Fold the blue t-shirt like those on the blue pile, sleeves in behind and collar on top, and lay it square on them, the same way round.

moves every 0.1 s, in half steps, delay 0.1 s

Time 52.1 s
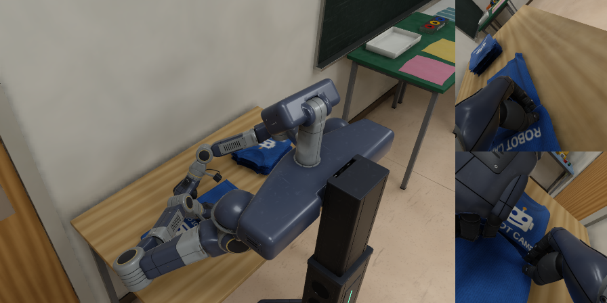C540 R454803525499600500426500432002t515533625i520550625m505550626r487547622l472549609e544731562 L478802500500600500426500432002t514464625i516446626m504448626r487451622l472452609e431737413

hold
hold
Rm503489495
R502508501
Rm502489494
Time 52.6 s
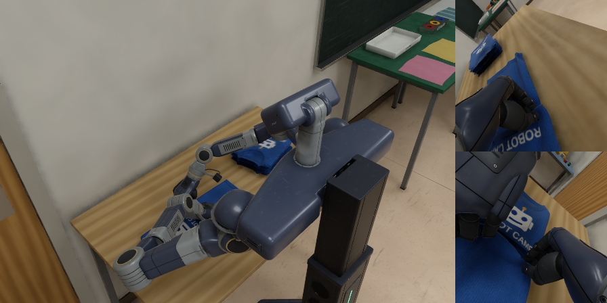C540 R454803525499600500426500432002t516533625i522549625m505549626r487547622l472549609e544731562 L478802500500600500426500432002t514464625i516446626m503448626r487451622l472452609e431737413

R504510499499500498500t503535485
hold
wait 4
R506498498 L499494498
R506488498 L499484498
R502476499 L500472500
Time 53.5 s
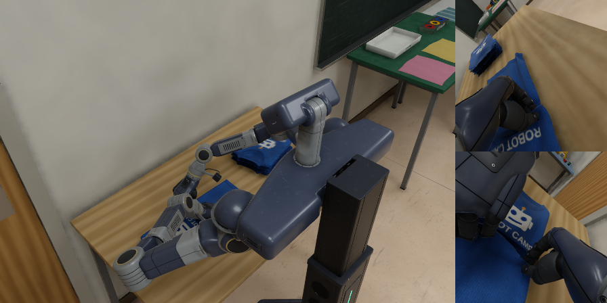C540 R454803525500600500426500432001t517533625i522549625m508549626r487547622l472549609e544731562 L478802500500600500426500432002t514464625i516446626m503448626r487451622l472452609e431737413

R502464499 L502464499
R504458499 L504460499
R502456499e500472506 L504458499
R502454499 L504456499498500501500
R502452499 L502454499e489468507
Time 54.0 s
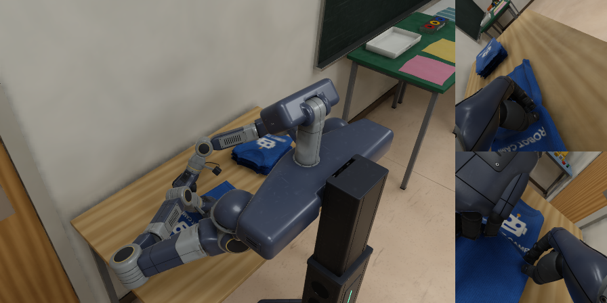C540 R454795525500600500426500432001t517533625i522550625m508549626r487547622l472549609e544726563 L478794500500600500427500432002t514464625i516446626m503448626r487452622l472452609e429733412

R502452499 L502452499
R502450499 L502450499
R501450498 L502450499
R502452499e494470502 L503452497
R502454499 L502456499
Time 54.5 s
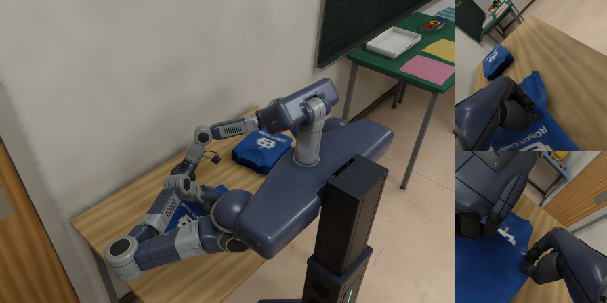C540 R454780525500600500426500432001t517533625i522550625m508549626r487547622l472549609e545719565 L478779500500600499427500432002t514464625i516446626m503448626r487452622l472452609e427725413

R502456499 L502458499
R502460499 L504462499
R502464499 L502464499
R502468499 L502470499e497482505
R502474499 L502474499e497480505
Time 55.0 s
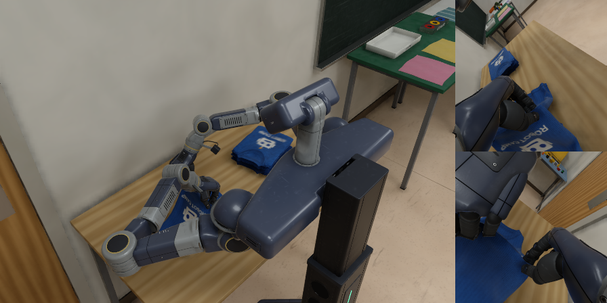C540 R454770525500600500426500432001t517533625i522550625m508549626r487547622l472549609e545713566 L478769499500600499427500432002t514464625i516446626m503448626r487452622l472452609e427720413

R502486499
L502496499
hold
hold
hold
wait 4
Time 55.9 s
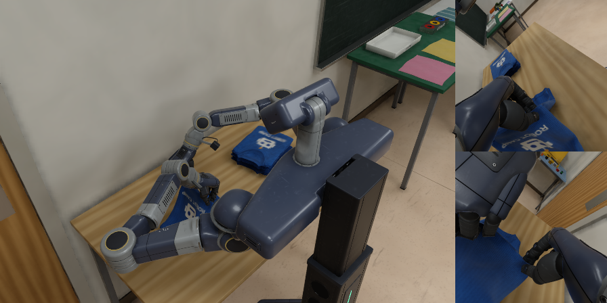C540 R454765526500600500426500432001t517533625i522550625m508549626r487547622l472549609e545711566 L478765499500600499427500432002t514464625i516446626m503448626r487452622l472452609e426718414

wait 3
R502488499 L504488499
R502478499 L504478499
R504470499e498480499 L502472499e499498502
R504468499 L502468499e499486502
R502464499 L504464499e497474505
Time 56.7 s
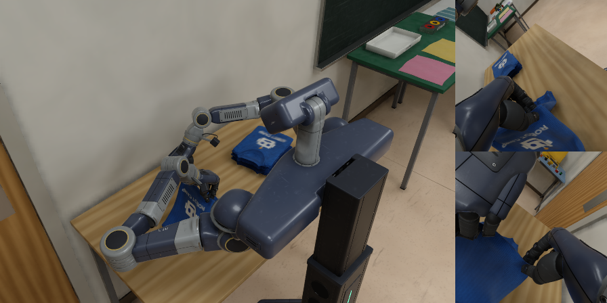C540 R454760526500600500426500432001t517533625i522550625m508549626r487547622l472549609e545708566 L478760499500600499427500432002t514464625i516446626m503448626r487452622l472452609e426717414

R502460499 L504462499
R502458499 L502458499
R502454499 L502454499
R501454498e495472495 L503456497
R501452498 L503454497
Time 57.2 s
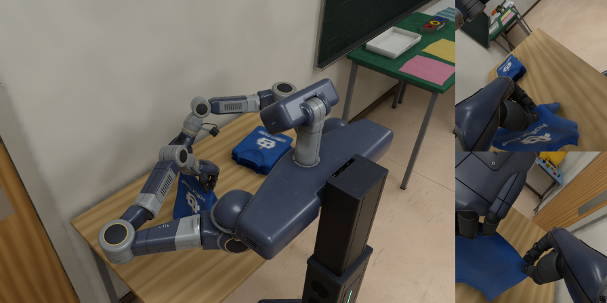C540 R454751526500600500426500432001t517533625i522550625m508549626r487547622l472549609e545704565 L478750499500600500427500432002t514464625i516446626m503448626r487452622l472452609e426711415

R502454499502498499500 L502454499
R502456499 L502456499e500478506
R502456499500500500500 L502458499e501474504
R502458499 L504460499
R503462497 L504462499502500501500
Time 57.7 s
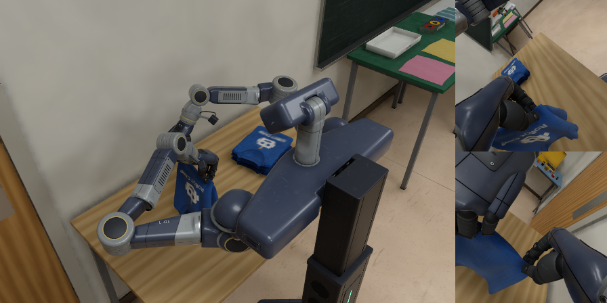C540 R454737526500600500427501432001t517533625i522550625m508549626r487547622l472549609e545697564 L478737499500600499427499432002t514464625i516446626m503448626r487452622l472452609e426704416

R502464499e497480495 L504466499
R502472499 L504472499500500500500
R502476499 L502478499
R502486499 L502486499
hold
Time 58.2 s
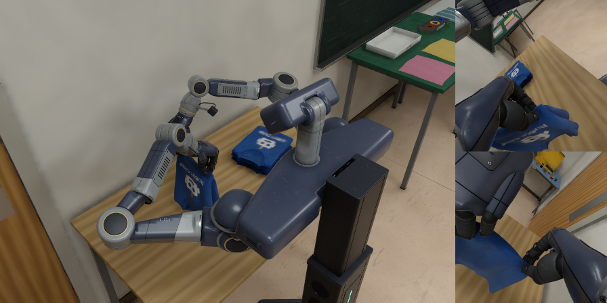C540 R453729526500600500427500432001t517533625i522550625m508549626r487547622l472549609e544692563 L478729499500600500426500432002t514464625i516446626m503448626r487452622l472452609e426700417

hold
hold
R504498499
hold
hold
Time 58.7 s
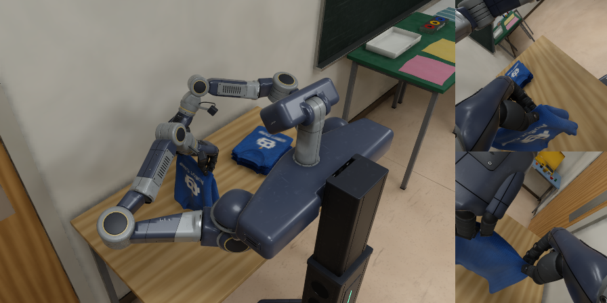C540 R453729526500600500427500432001t517533625i522550625m508549626r487547622l472549609e544692563 L478729499500600500426500432002t514464625i516446626m503448626r487452622l472452609e426700417

hold
hold
hold
hold
hold
hold
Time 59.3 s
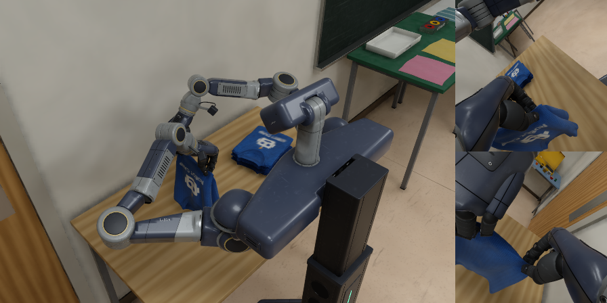C540 R453729526500600500427500432001t517533625i522550625m508549626r487547622l472549609e544692563 L478729499500600500426500432002t514464625i516446626m503448626r487452622l472452609e426700417

hold
Le498516509
Le495538518
Le495540520
hold
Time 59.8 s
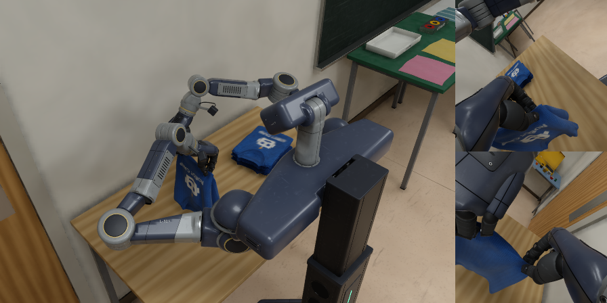C540 R454729526500600500427500432001t517533625i522550625m508549626r487547622l472549609e544692563 L478729499500600500427500432002t514464625i516446626m503448626r487452622l472452609e426704419

hold
hold
hold
hold
B500499500
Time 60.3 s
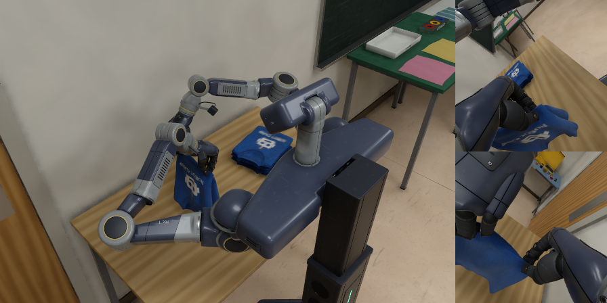C540 R454729526500600500427500432001t517533625i522550625m508549626r487547622l472549609e544692563 L479729499500600500427500432002t514464625i516446626m503448626r487452622l472452609e425706420

B500493502
B501483504
B502471507
B502460509
B502450511
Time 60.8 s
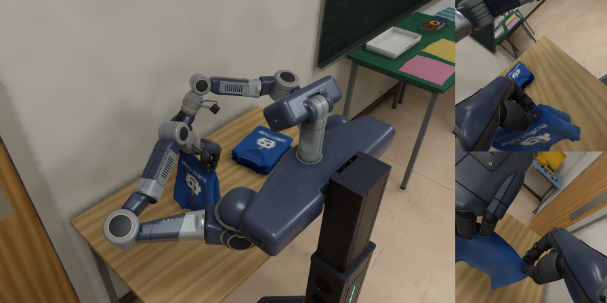C540 R455729527501600501427501431001t517533625i522550625m508549626r487547622l472549609e548692568 L481729501500600501427500432002t514464625i516446626m503448626r487452622l472452609e430706424

B502444512
B503439513
B503437514
B503437515
B503438514
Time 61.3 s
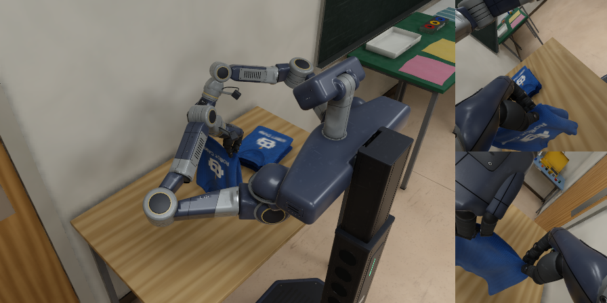C540 R475729548500600500431500428001t517533625i522550625m508549626r487547622l472549609e563692591 L501729523500600500431500428002t514464625i516446626m503448626r487452622l472452609e453706441

B504442513
B503448512
B502456510
B501466508
B501477505
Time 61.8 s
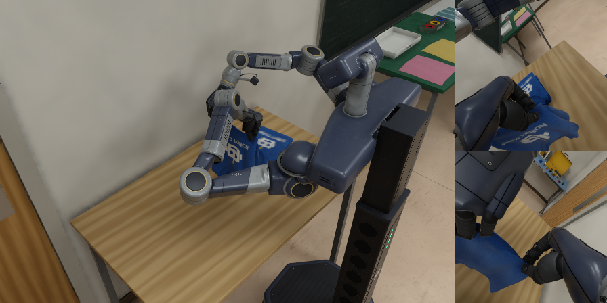C540 R490729568500600500434500424001t517533625i522550625m508549626r487547622l472549609e576692614 L518729544499600500434499425002t514464625i516446626m503448626r487452622l472452609e473706459

B501488503
hold
hold
L499500496
hold
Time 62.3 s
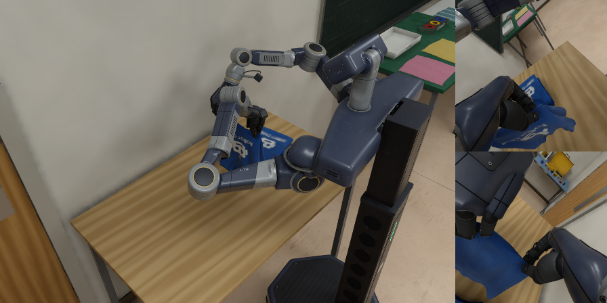C540 R493729571500600500435500424001t517533625i522550625m508549626r487547622l472549609e578692619 L521729548500600500435500424002t514464625i516446626m503448626r487452622l472452609e477706463

hold
hold
hold
hold
hold
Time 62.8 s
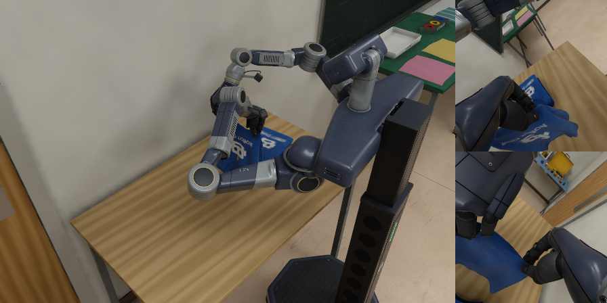C540 R493729571500600500435500424001t517533625i522550626m508549626r487547622l472549609e578692619 L521729548500600500435500424002t514464625i516446626m503448626r487452622l472452609e477706463

hold
hold
hold
hold
hold
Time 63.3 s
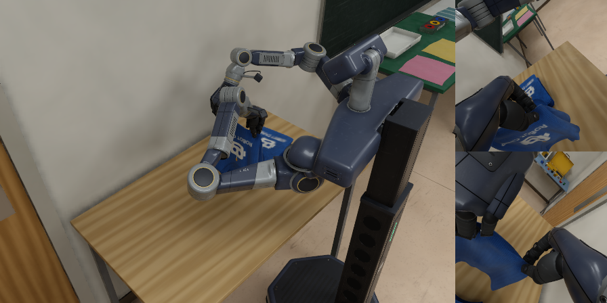C540 R493729571500600500435500424001t517533625i522550626m508549626r487547622l472549609e578692619 L521729548500600500435500424002t514464625i516446626m503448626r487452622l472452609e477706463

hold
hold
hold
hold
hold
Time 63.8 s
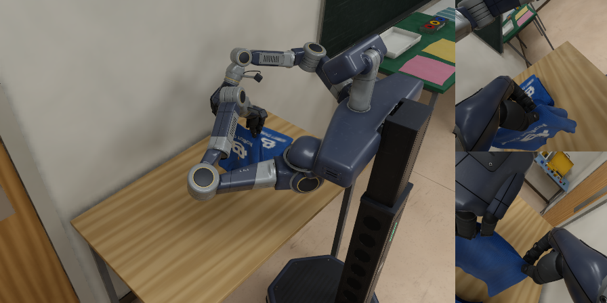C540 R493729571500600500435500424001t517533625i522550626m508549626r487547622l472549609e578692619 L521729548500600500435500424002t514464625i516446626m503448626r487452622l472452609e477706463

hold
R502506508500498500500 L503506510500498500500
R503514518 L503514520500496500500
R502516522500496500500 L505516526
R502516522 L505516526500496500500
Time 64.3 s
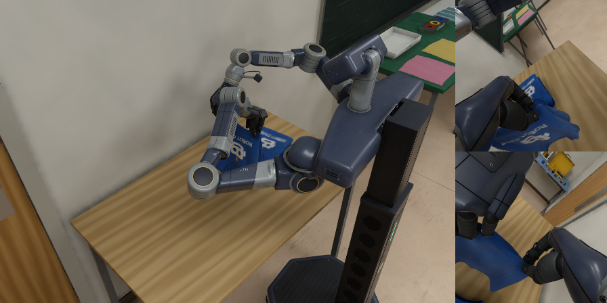C540 R493730572500600500436501423001t517533625i522550626m508549626r487547622l472549609e579694619 L521730549500600500436500423002t514464625i516446626m503448626r487452622l472452609e477707464

R501516520500496500500 L504516524
R501516520 L504514524502496499500
R501514518500496500500 L504514524502496499500
R501516520500496500500 L504516524501496502500
R501516520501496502500 L504516524500496500500
